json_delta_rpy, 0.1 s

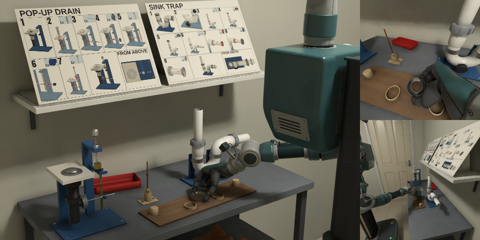R 511 -54 25, 5 58 -81, 100 -8 0, 34, tips 15 12 124, 15 78 125, 7 44 65, -9 40 58, -21 40 52. Base. Camera -657 998 757, 74 -61 -29, -64 -77 0

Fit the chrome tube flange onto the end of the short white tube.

{"arm": {"position": {"x": 0.1, "y": -0.1, "z": 5.2}, "grip": 0.20}}
